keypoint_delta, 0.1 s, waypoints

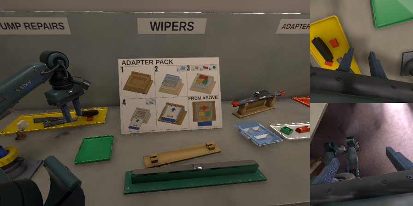R 394 124 -41, 0 100 0, 84 0 -55, 110. L -314 300 436, 1 100 0, -32 0 -95, 36. Base. Head 33 29. Camera 384, 0 49 87, 100 0 0

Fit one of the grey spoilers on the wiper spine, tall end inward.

L422502536525501499471500503 B500500500 E499500
